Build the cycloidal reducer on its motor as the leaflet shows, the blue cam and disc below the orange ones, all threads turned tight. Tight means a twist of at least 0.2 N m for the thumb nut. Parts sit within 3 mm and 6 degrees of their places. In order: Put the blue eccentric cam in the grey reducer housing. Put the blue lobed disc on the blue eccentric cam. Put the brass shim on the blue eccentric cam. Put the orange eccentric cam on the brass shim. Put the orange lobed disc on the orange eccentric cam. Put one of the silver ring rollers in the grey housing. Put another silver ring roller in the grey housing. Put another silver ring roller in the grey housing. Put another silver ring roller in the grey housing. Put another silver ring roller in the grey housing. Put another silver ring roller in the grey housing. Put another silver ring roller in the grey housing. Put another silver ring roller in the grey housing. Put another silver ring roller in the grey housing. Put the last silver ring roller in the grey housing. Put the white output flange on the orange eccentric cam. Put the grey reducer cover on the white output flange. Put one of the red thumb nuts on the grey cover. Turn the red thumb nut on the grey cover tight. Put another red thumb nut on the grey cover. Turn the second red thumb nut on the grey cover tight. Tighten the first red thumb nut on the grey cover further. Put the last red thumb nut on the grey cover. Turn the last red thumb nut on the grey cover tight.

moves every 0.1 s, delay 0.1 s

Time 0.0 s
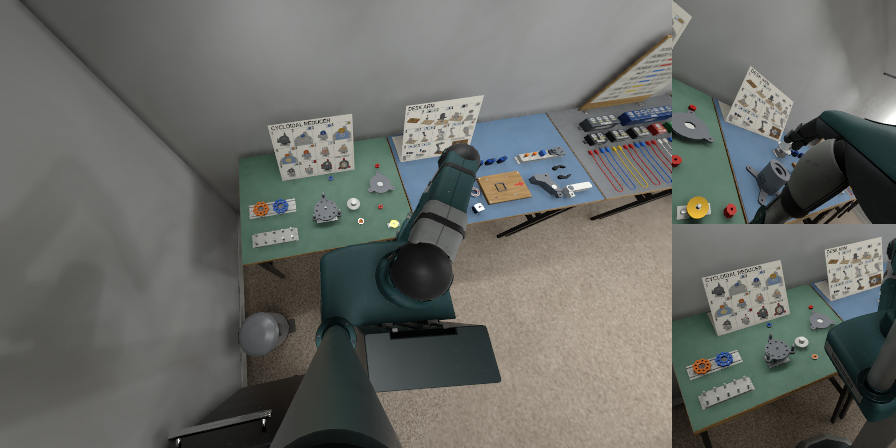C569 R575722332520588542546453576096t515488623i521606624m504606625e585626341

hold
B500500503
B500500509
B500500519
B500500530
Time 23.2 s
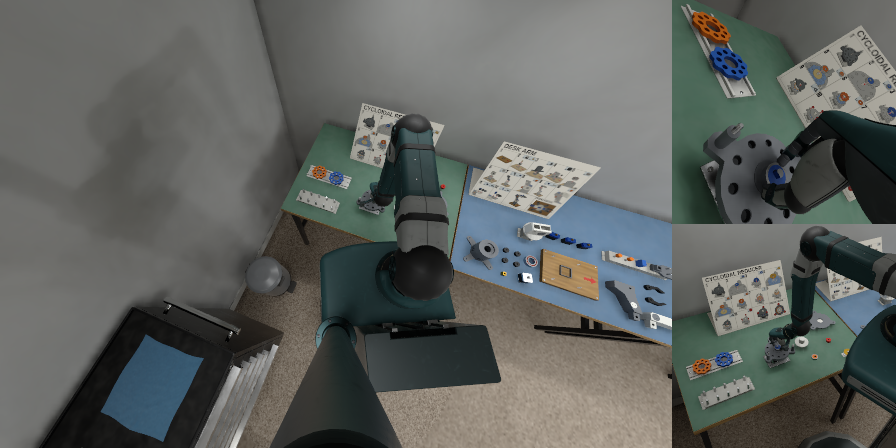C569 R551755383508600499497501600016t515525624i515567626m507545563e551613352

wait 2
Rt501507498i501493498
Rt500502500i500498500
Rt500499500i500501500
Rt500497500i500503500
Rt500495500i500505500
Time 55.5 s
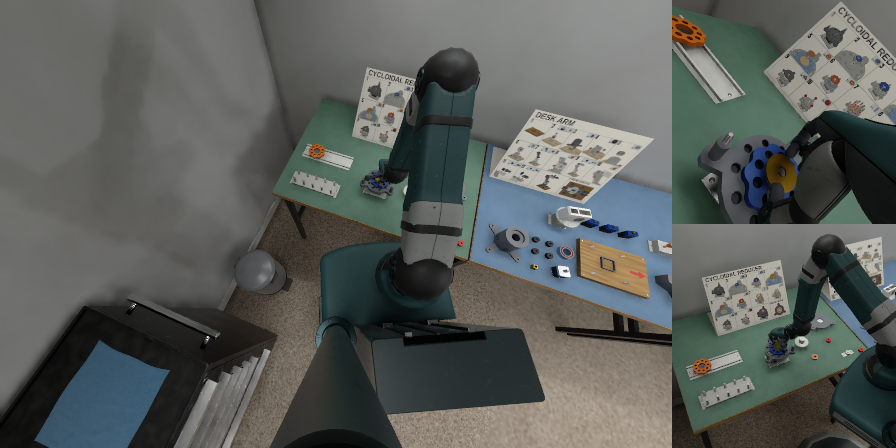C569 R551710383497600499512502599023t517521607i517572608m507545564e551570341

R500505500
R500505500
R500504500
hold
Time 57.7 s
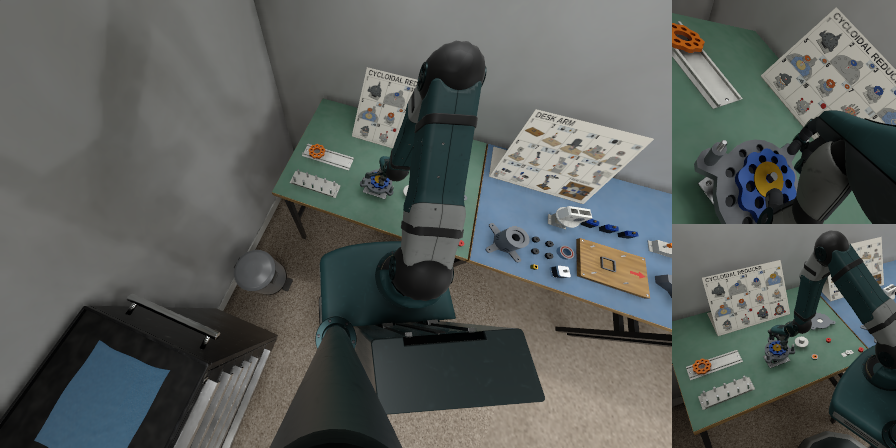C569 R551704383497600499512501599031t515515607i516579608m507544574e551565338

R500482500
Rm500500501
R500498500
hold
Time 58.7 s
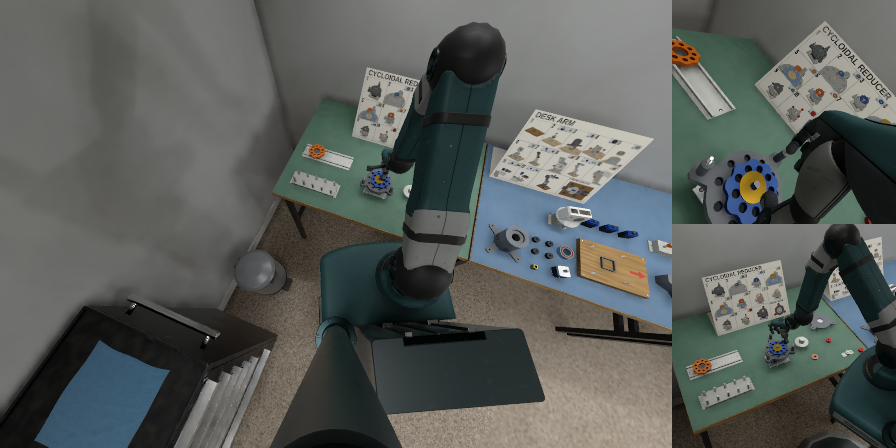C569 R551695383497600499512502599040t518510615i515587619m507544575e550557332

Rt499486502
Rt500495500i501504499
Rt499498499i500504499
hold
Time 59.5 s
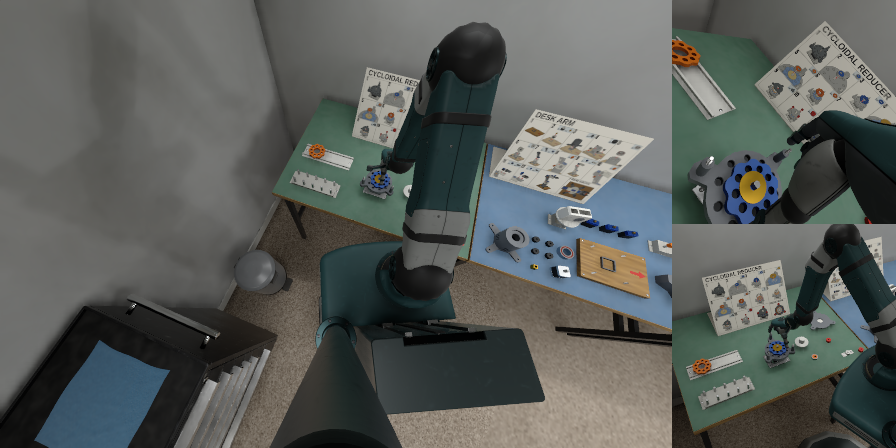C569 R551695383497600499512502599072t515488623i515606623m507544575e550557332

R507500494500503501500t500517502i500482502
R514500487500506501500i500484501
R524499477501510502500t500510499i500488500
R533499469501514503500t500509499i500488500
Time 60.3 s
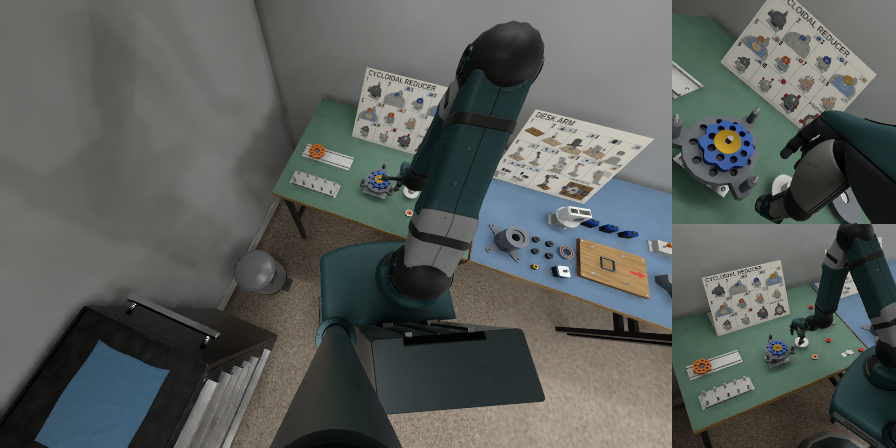C569 R568695367492600503538500593033t515514624i515580625m507544575e562555328

R539521465501518502500t500499500i500499500
R535532469502516502500t501507499i501491499m500500498
R528540475501513501500t501500500i500499500m499500500
R522542480501511501500t500508499i500493499m500500499
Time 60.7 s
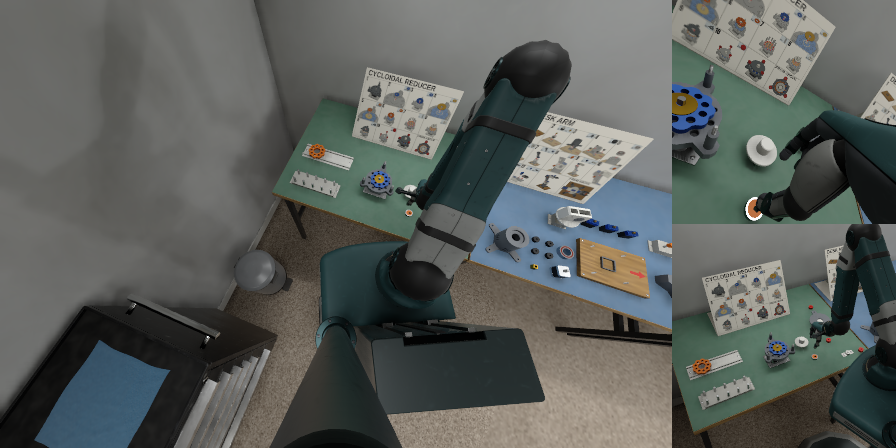C569 R582702353489599508560500580029t515516624i516576625m507544574e576562329

R514534487t499499500i499504500m500500501
R507523493500503500500
R503511497
hold
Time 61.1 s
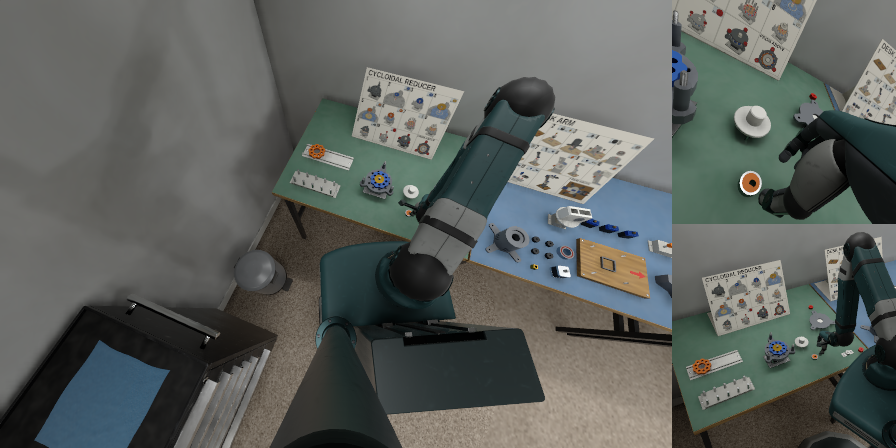C569 R588716348489599509568500574026t515519624i515575625m506544574e585578334

hold
R501500500
hold
hold
R499501501500498499500
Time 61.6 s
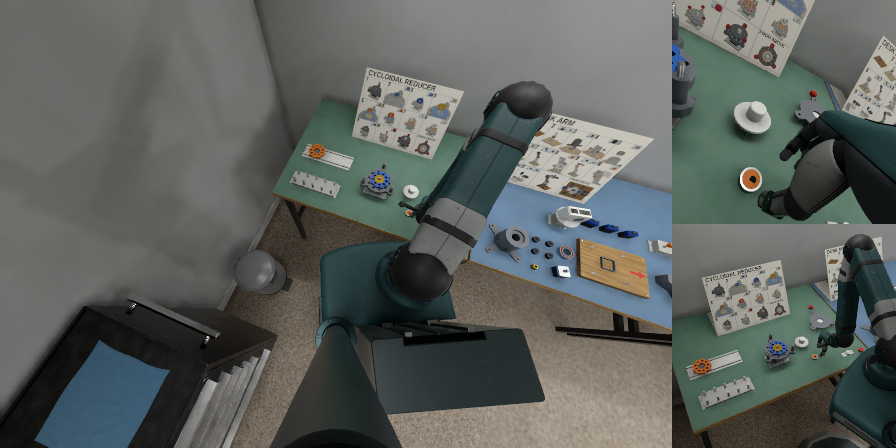C569 R588717348489599509568501573028t515517624i515576625m506544574e586579334

R498503502499496498500
R496507505497491496500
R493511507495486494500
R492515507495484493500
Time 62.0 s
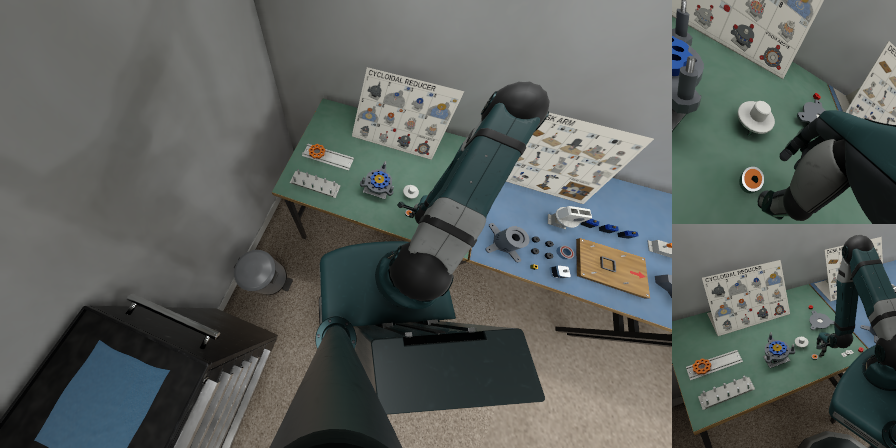C569 R588718349492599507563500577028t515517624i515576625m506544574e585580335

R492519506496485493500
R495519504497490495500
R497517502
R499512501
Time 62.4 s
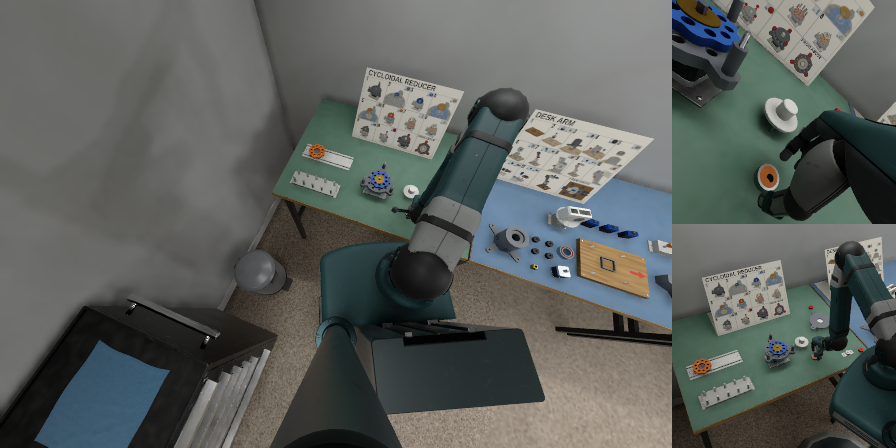C569 R585726350500600500547500588028t515517624i515576625m506544574e583586339

hold
R500501500
hold
Rt500501500
Rt500505500i500496500
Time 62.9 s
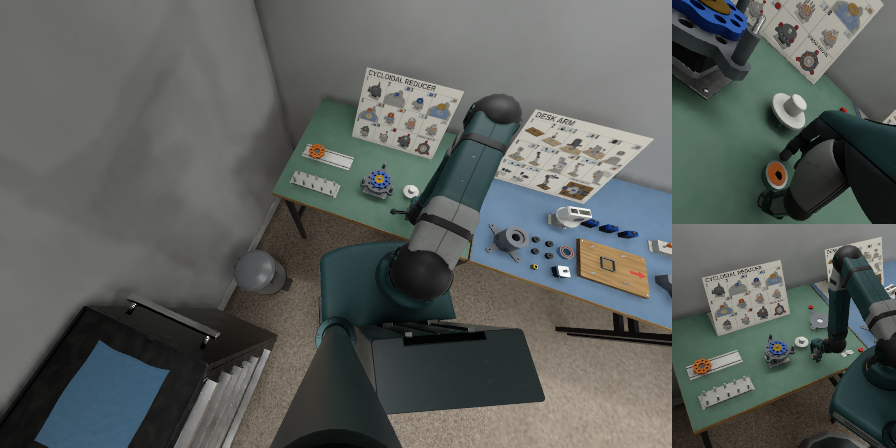C569 R585729351501600500546500589028t515517624i515576625m506544574e583590340

hold
Ri500496500
Rt500503500i500496500
Rt500503500
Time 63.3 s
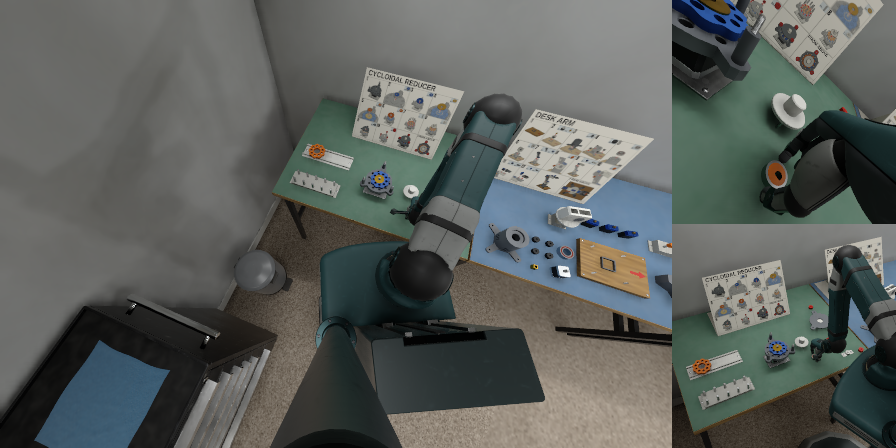C569 R585729351500600500546500589021t515522624i515573625m506544574e583590340

Ri500496500
Rt500503500i500496500
Rt500503500i500496500
Rt500499500i500501500
Rt500502499i500497499m500500499
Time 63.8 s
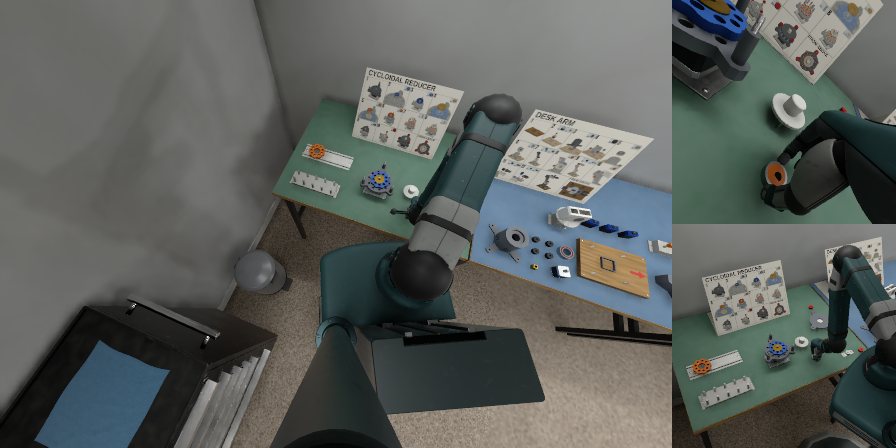C569 R585729351500600500546500589017t515525624i515569625m506544574e583590340

Rt501507499i501493499m500500497
Rt501508498i501492498
Rt501508499i501492499m500500497
Rt501508498i501492498m500500497
R500497500m500500497
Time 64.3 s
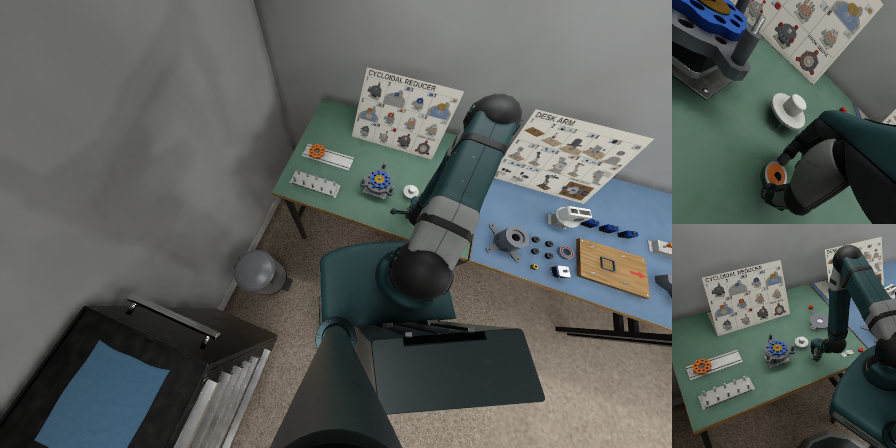C569 R585729351500600500546500589015t515525624i515567625m506544571e583590340

R500494500m500500497
R499488501m500500497
R498483502500499500500
R493473506500497500500m500500497
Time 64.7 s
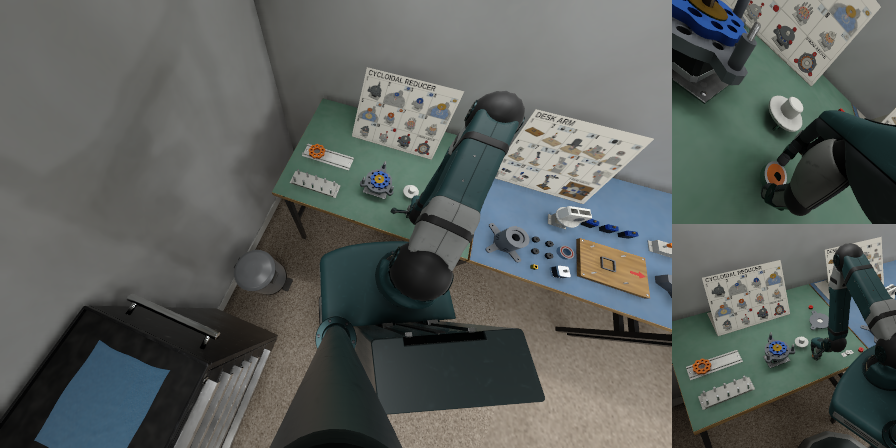C569 R585726351500600500546500589015t515525624i515567625m507544568e583587339

R487463512500495500500
R481455518500492500500m500500497
R476452522500491500500
R472455525500490500500
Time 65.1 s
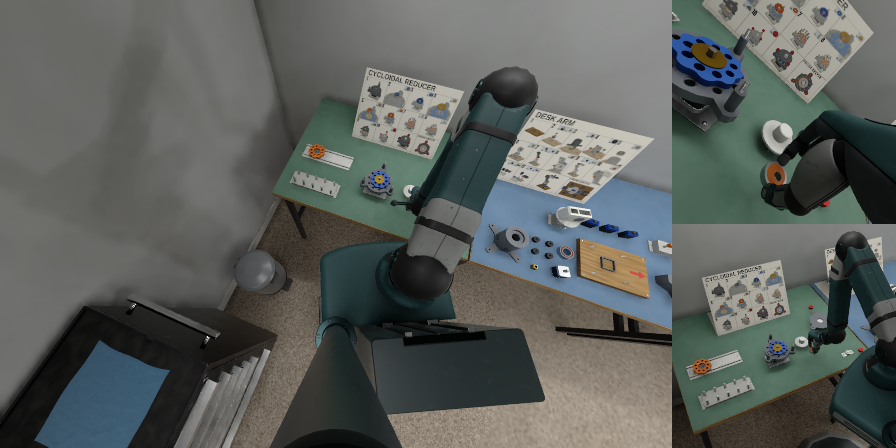C569 R580712355501600500540500592015t515525624i515567625m507544564e576572336

R467460529500488500500
R462471535500487500500
R458485539500487501500
R457499540500487501500
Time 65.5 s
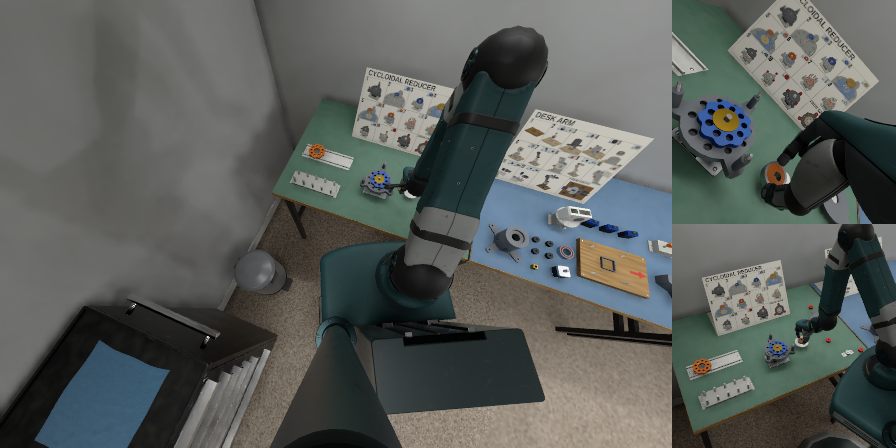C569 R568696367501600500525500597015t515525624i515567625m507544563e562556329

R458510538500488500500
R467516528500491500500
R479518517500495500500
R490514507
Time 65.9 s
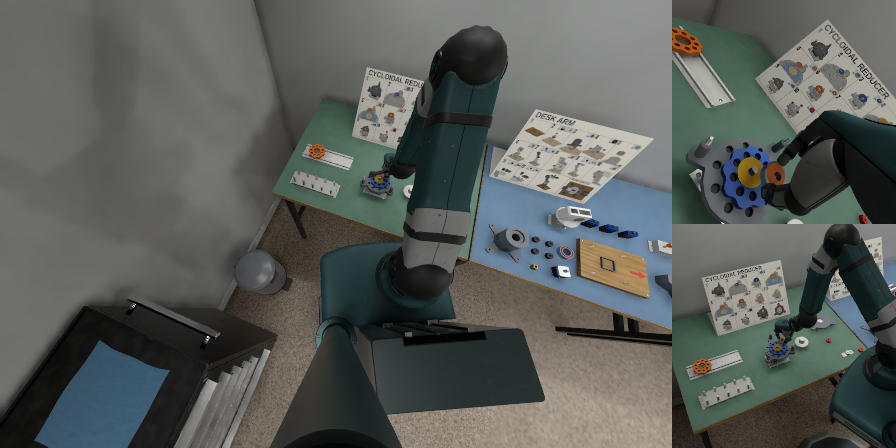C569 R553698381501600500509500600015t515525624i515567625m507544563e552559334

R496507503
R499502500501500500500
hold
hold
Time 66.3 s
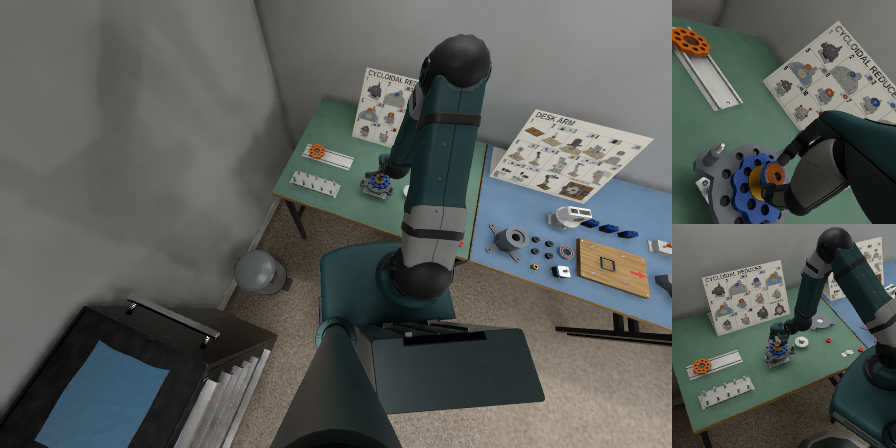C569 R550702383501600500507500600015t515525624i515567625m507544563e550563337

hold
R500501500500501501500
R500502501499502502500
R501503501499503502500
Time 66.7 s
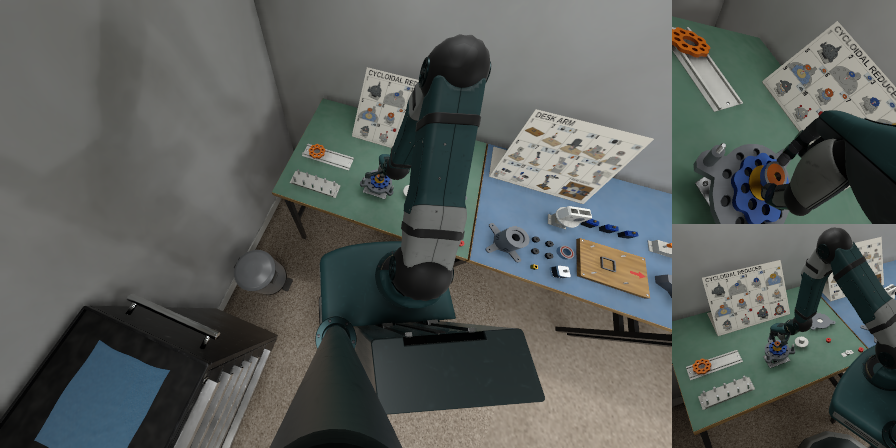C569 R550702383500600500508500600015t515525624i515567625m507544563e550563337

R501503501500503502500
R501504501500503502500
R500504501
R500504500
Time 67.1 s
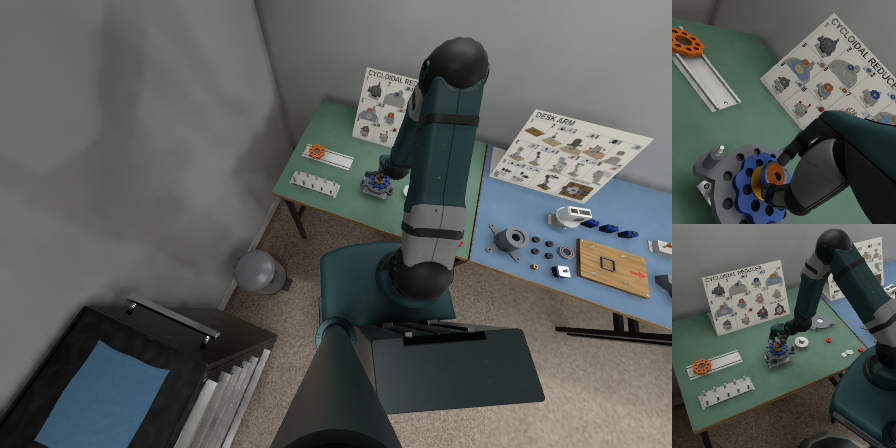C569 R551704384497600499512501599015t515525624i515567625m507544563e551564338

R500504500
R500504500
R500504500
R500505500
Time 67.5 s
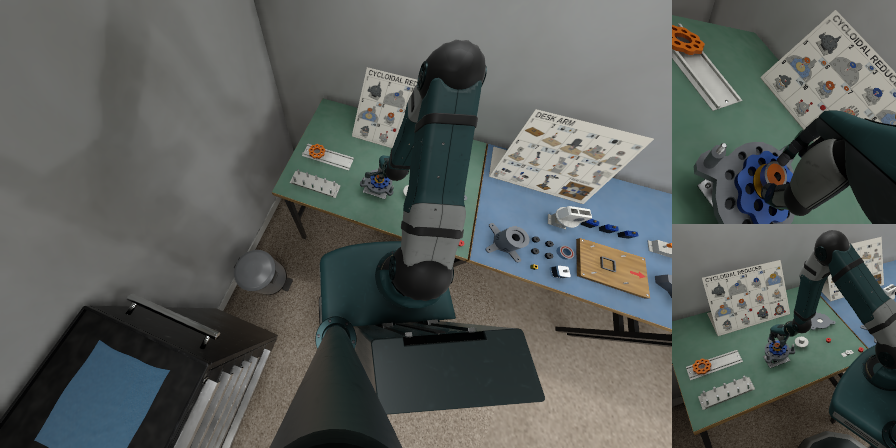C569 R550706384497600499512501599015t515525624i515567625m507544563e551566339

R500505500
R500504500
hold
hold
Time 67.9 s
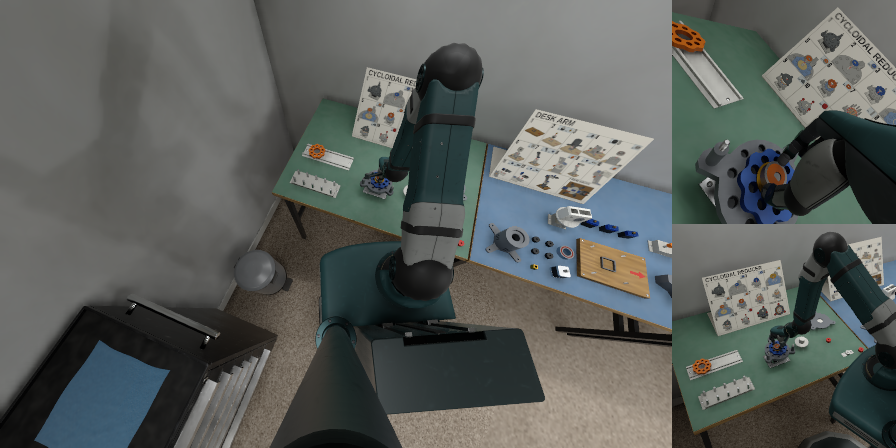C569 R550707383497600499512501599015t515525624i515567625m507544563e551568340

Rt500508499m500501499
Rt500504499i500497499
Rt500499500i500501500m500499500
Rt500498500i500502500m500499501
Rt500496500i500504500
Rt500488500i500512500m500500503
Rt500476500i500524500m500500506
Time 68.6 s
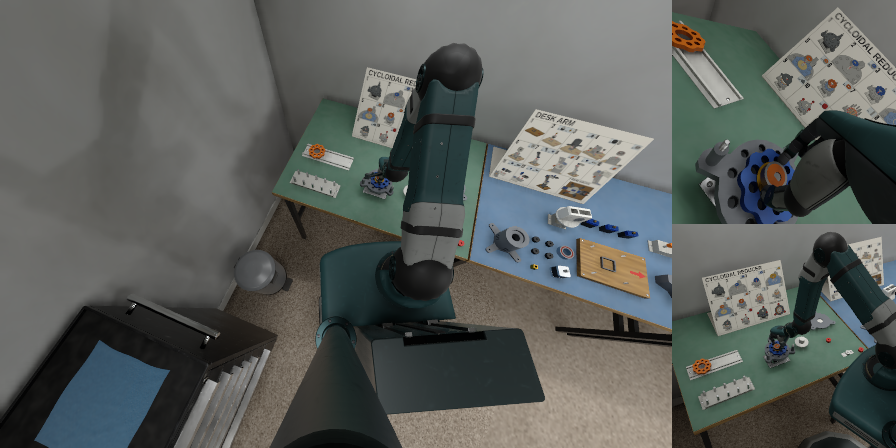C569 R550707384497600499512501599019t515523624i515570625m507544563e551568340

Rt500474501i500529500m500499507
Rm500500506
Rt500489499i500510499m500500505
hold
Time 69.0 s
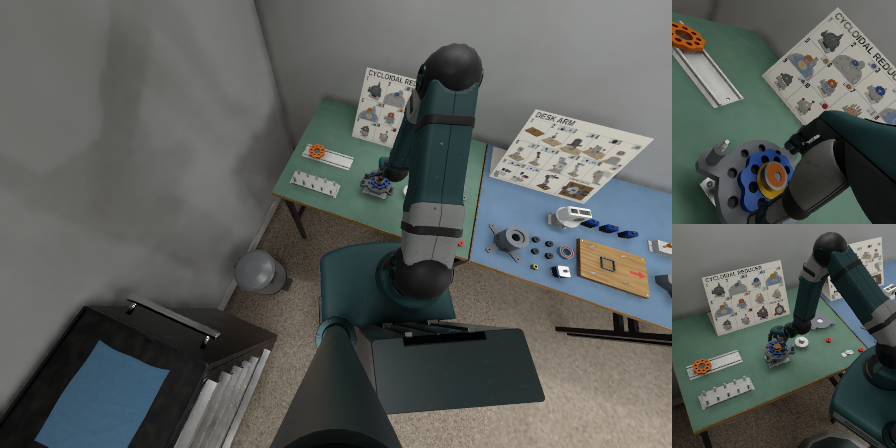C569 R550707384497600499512501599061t515496625i515600625m507543570e551568340

hold
Rm500500501
R500498499
R500496499
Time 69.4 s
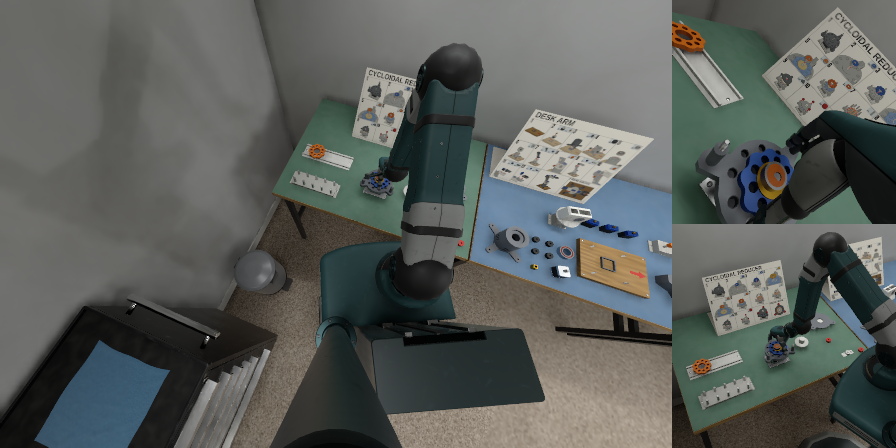C569 R550707384497600499512501599067t515491624i515603625m507543574e551568340

R500490500
R500485500
R493479505500498500500
R482474513500494499500
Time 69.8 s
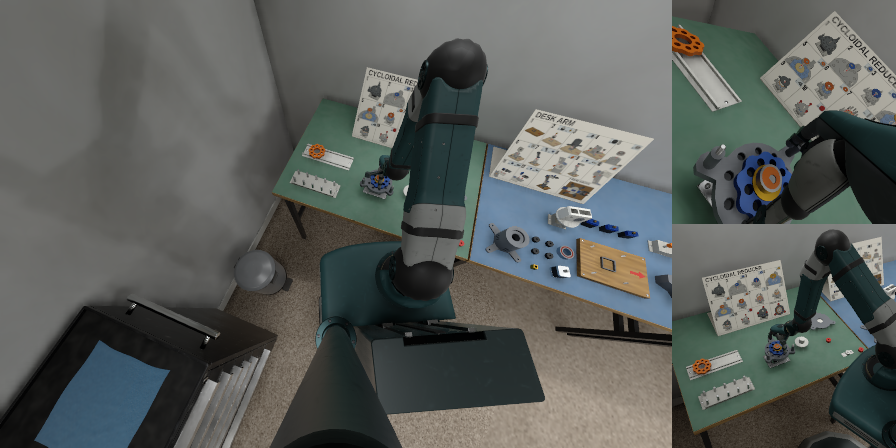C569 R550704383497600499512501599067t515491624i515603625m507543574e551565338

R469477522500491499500
R459486529500489499500
R454496532500488499500
R452501533501487498500
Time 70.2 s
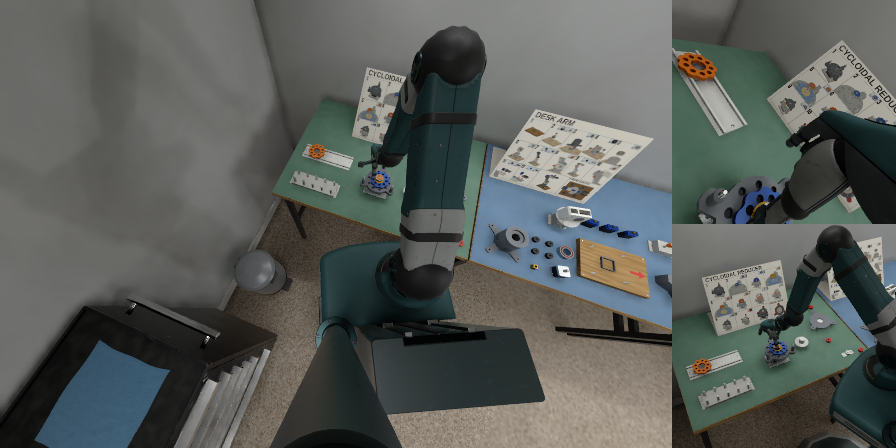C569 R540695391499600499501501600067t515491624i515603625m507543574e544559335

R451506532501488499500
R452509532501489499500
R453512531501490499500
R453513531501490499500
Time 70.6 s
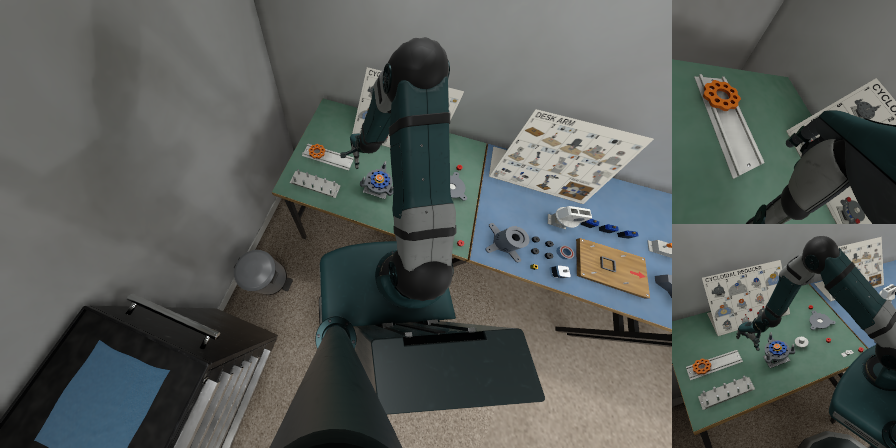C569 R521697405501600500484500599067t515491624i515603625m507543574e534566338

R453514531501490499500
R453514532501491499500
R453515531501491499500
R453515531501492499500
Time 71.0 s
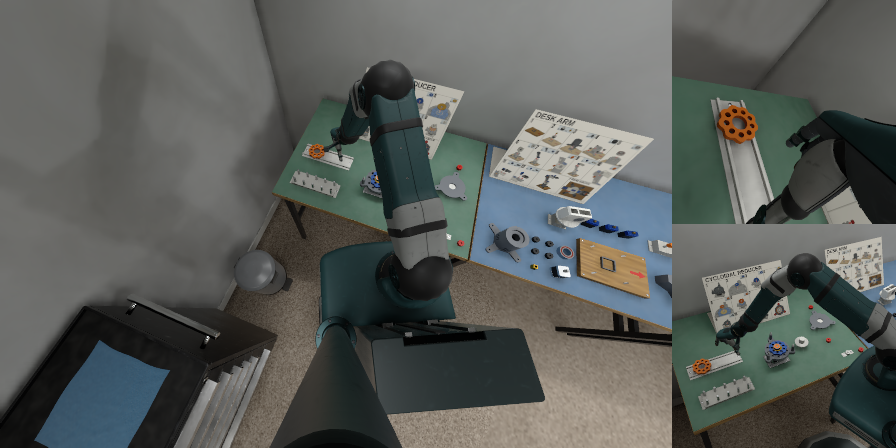C569 R503703418503600501471500596067t515491624i515603625m507543574e525577343

R455515530501492499500
R458515529501493499500
R468516522502495500500
R482517512502497500500
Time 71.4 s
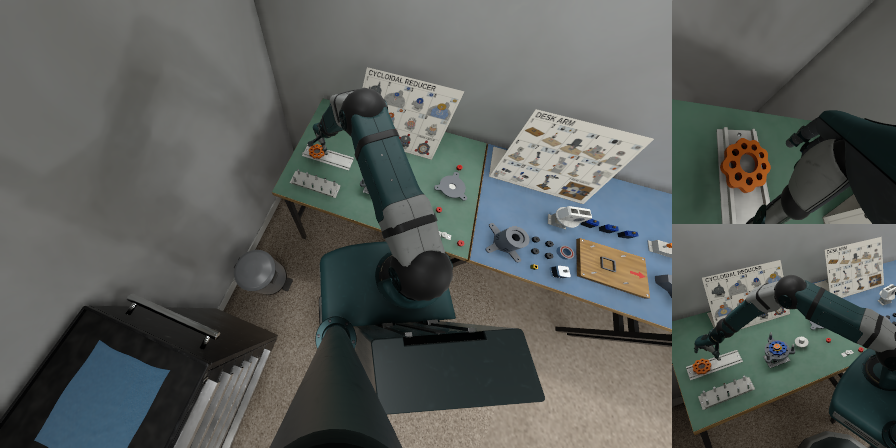C569 R484709430506600501460501592067t515491624i515603625m507543574e517593346

R492513504
R498506501
hold
hold
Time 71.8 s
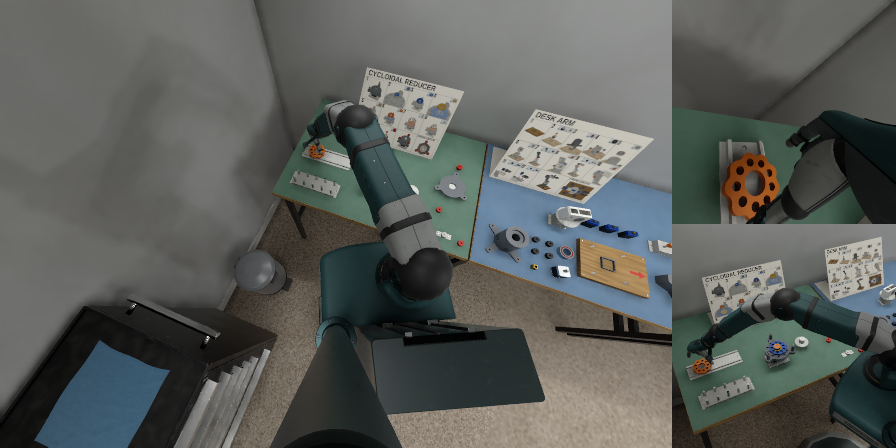C569 R479714433506600503457500590067t515491624i515603625m507543574e515602347

hold
hold
R500506500
R500513500
R501522500
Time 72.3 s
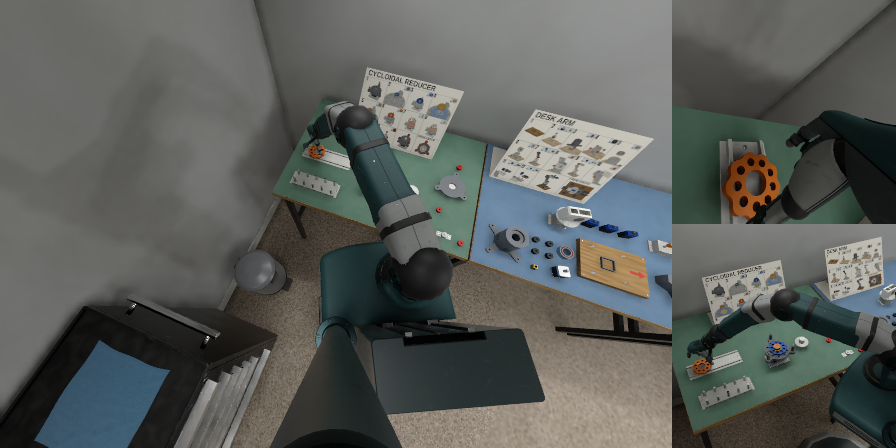C569 R480715433505600503458500591067t515491624i515603625m507543574e515602347

R501525501
R501523500
R500517500
R500509500
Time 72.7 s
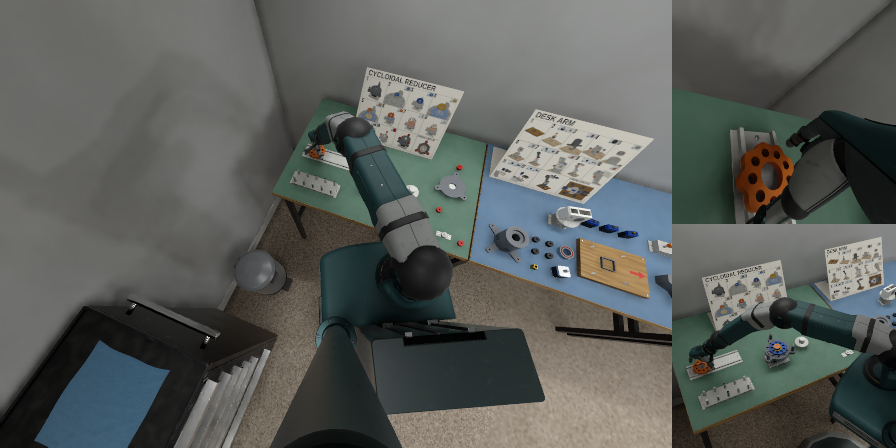C569 R480725433506600503458500591067t515491624i515603625m507543574e515611347

hold
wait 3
Rt500506501i500495501
hold
Rt500505500i500495500
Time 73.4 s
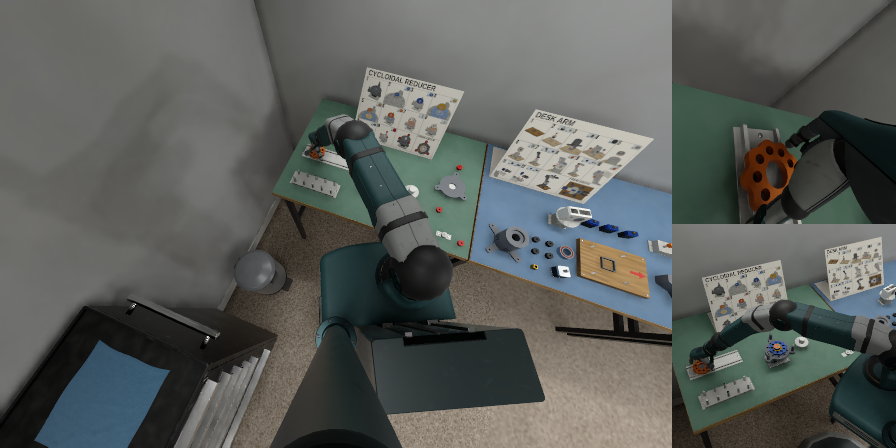C569 R480726434506600503458500591062t515494625i515599626m507543574e515613347

Rt500503500i500496500
Rt500503500i500497500
Rt500504500i500496500
Ri500496500
Rt500499500i500501500
Rt500501500i500499500m500500499
R500500500499502501500t500503500i500498500m500500498
R501500500498505503500t500503500i500497500m500500497
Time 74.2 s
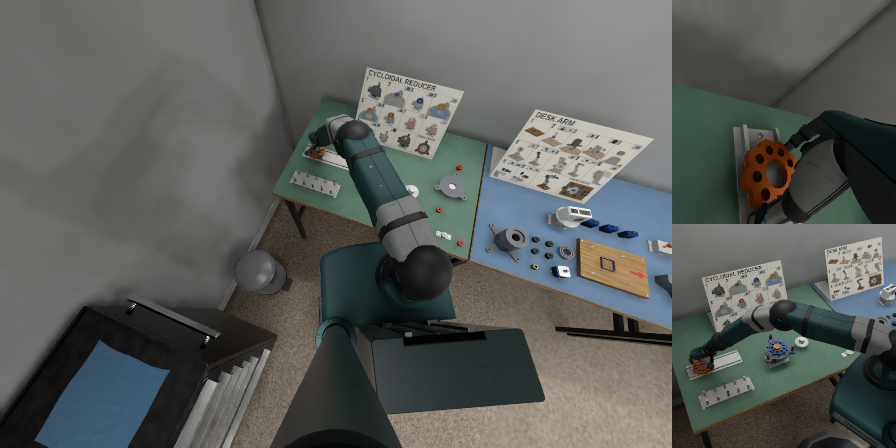C569 R480726434505600503458500591054t515499625i515594625m507543573e515613347

R501500500498506504500
R501499500499506504500t500503500i500496500
R500499500499504503500m500500499
hold
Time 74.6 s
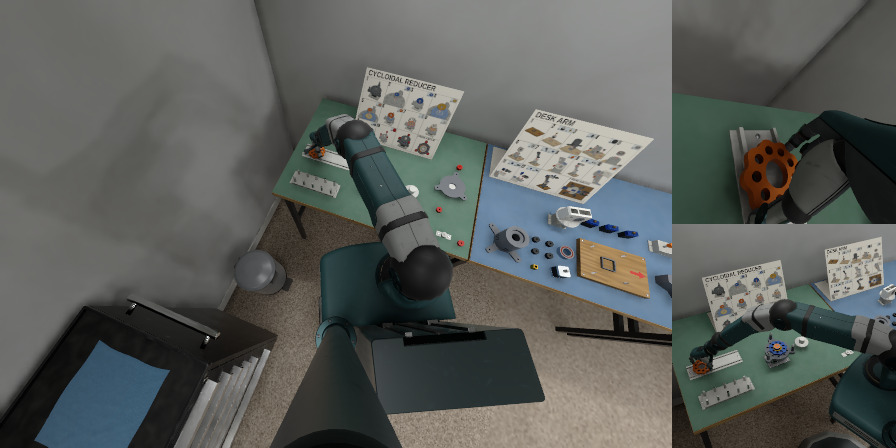C569 R480726434500600500465500594053t515500624i515593625m507543571e515613347

R500500500
hold
Rt500505501i500496501
Rt500510501i500492501m500500499
Rt500513501i500488501m500500497
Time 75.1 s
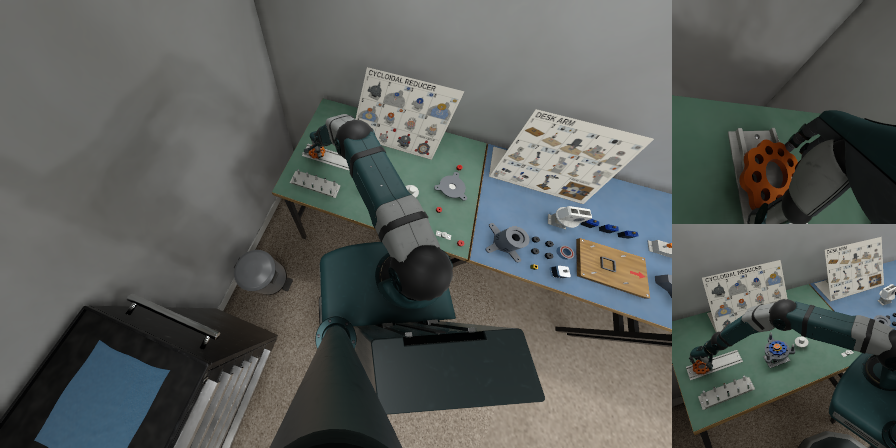C569 R480726434500600500466500594053t515500624i515593625m507543570e515613347

Ri501487501
Rt501513501m500500497
R500496500m500500497
R501492500m500500497
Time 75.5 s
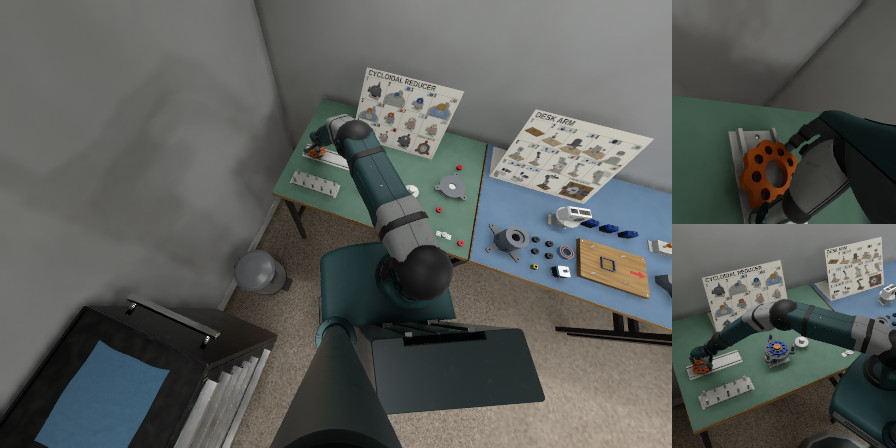C569 R480726434500600500466500594052t515501625i515592626m507543567e515613347

R502487499
R506483496m500501498
R516478489500502500500
R528476480500503500500
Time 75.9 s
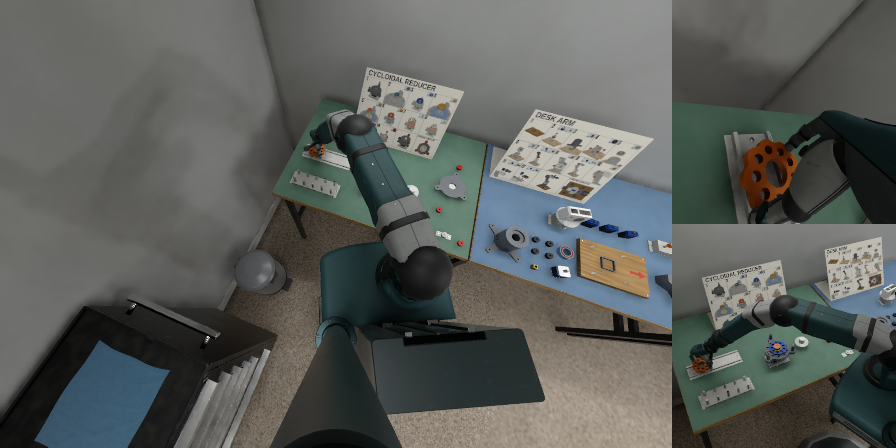C569 R481721433500600500466500594052t515501625i515592626m507544564e516607347

R538476473500505500500
R543478470499505500500
R545479468499506500500
R545480468499506500500
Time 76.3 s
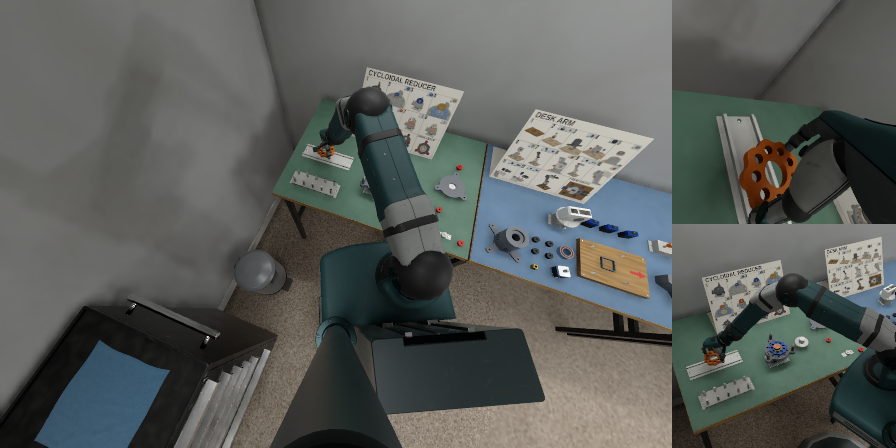C569 R494712423500600501472499596052t515501625i515592626m507544563e521589346

R545480468499507500500
R546480468499507500500
R547480468499507499500
R547481468499508499500
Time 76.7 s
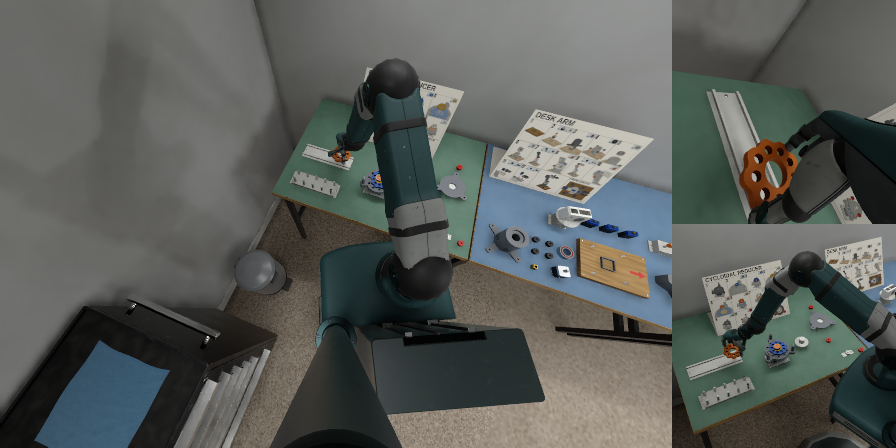C569 R512704410499600501481499598052t515501625i515592626m507544563e530573342

R547483468499508500500
R547485468499509500500
R548489467499510500500
R548495467499510500500
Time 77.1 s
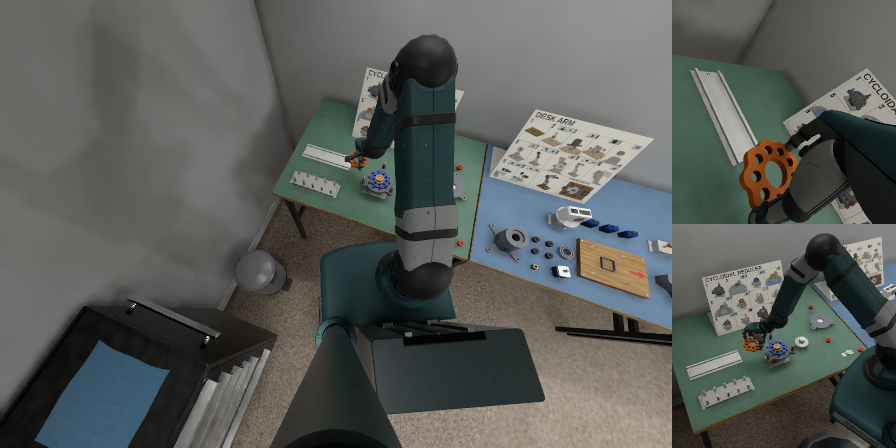C569 R530696397500600500492500600052t515501625i515592626m507544563e539562336

R545505470500510499500
R539513475500509499500
R526519484
R513519492499503500500
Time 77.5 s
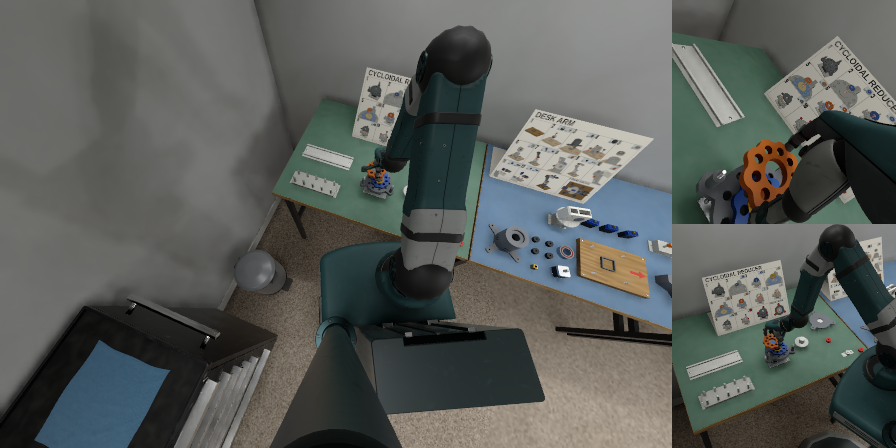C569 R547697385500600501506499600052t515501625i515592626m507544563e548559334

R504512498
hold
R501500500
hold
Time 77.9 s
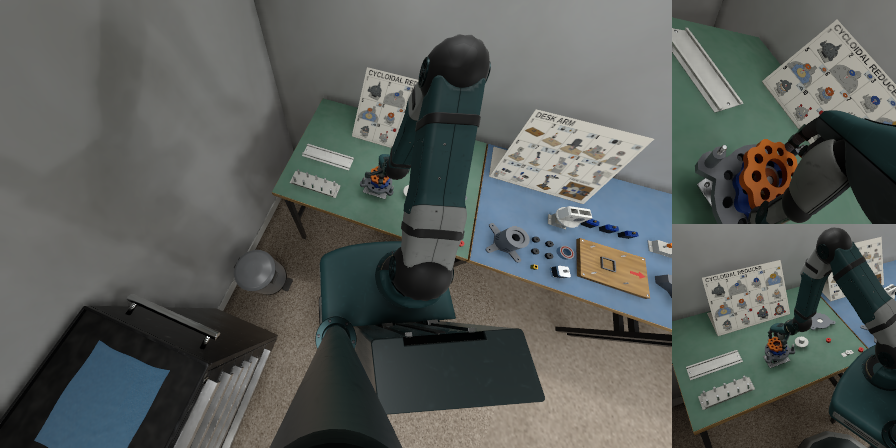C569 R550702383500600500509500600052t515501625i515592626m507544563e550563337

hold
hold
R501501500
R502503500500501500500
R502505500500502501500
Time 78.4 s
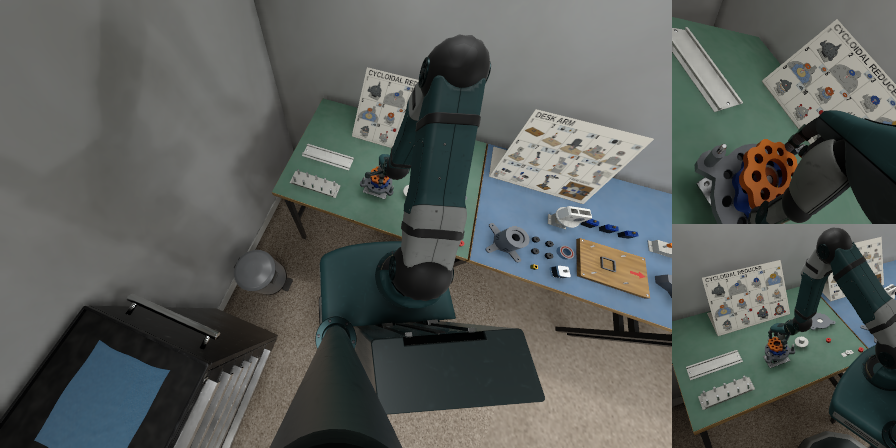C569 R550703383500600500509500600052t515501625i515592626m507544563e550563337

R501505500
R500505500
R500504500
R500504500
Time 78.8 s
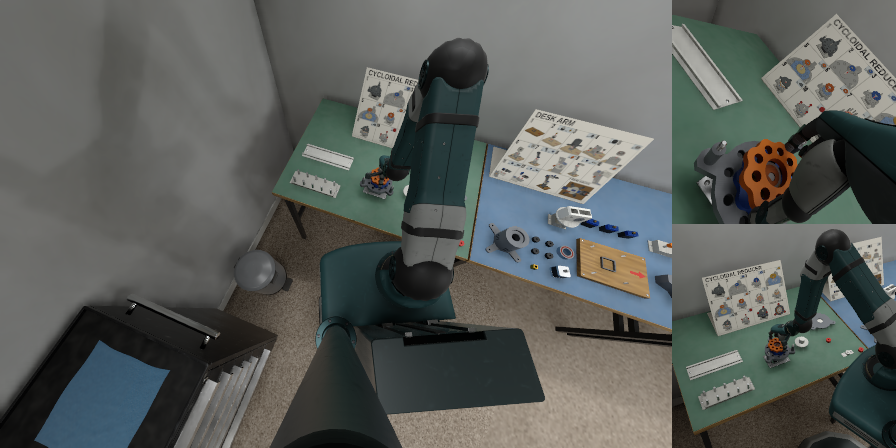C569 R551705383499600500510500599052t515501625i515592626m507544563e551565338

R500504500
R500505500
R500505500
R500505500
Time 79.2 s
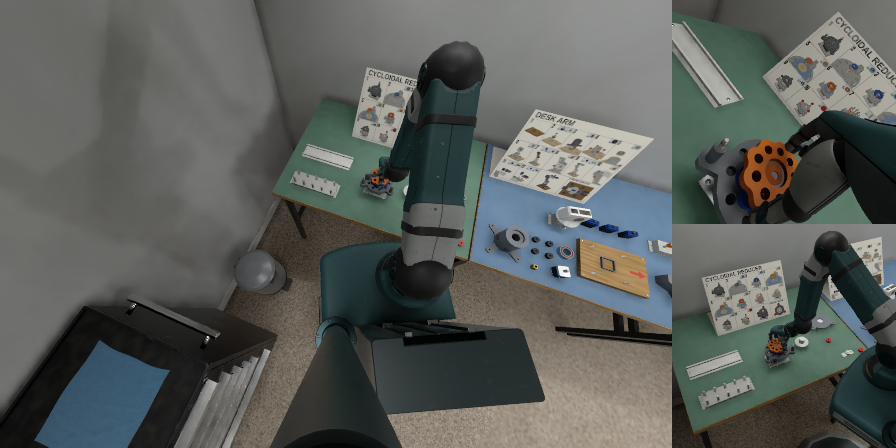C569 R551706383499600500510500599052t515501625i515592626m507544563e551567339

hold
hold
hold
hold
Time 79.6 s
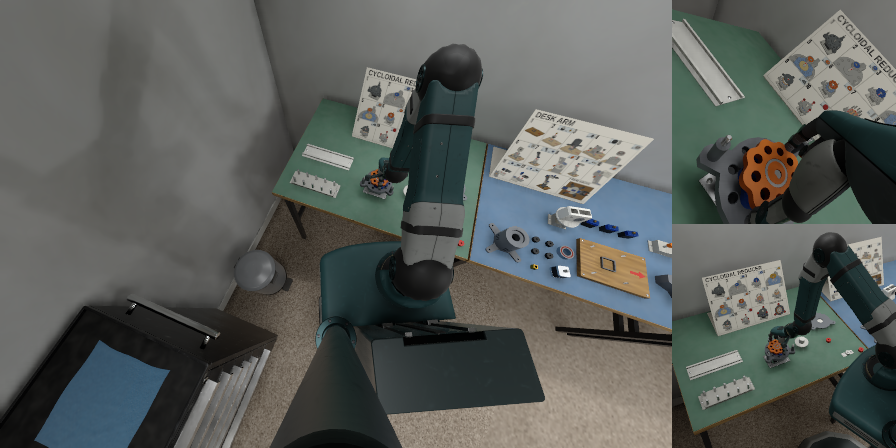C569 R551708383499600500510500599052t515501625i515592626m507544563e551568340

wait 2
Rt501511500i500488500m500501499
Rt500505500i500495500
Rt500499500i500501500m500499500
Rt500498500i500503500m500499501
Rt500496500i500504500
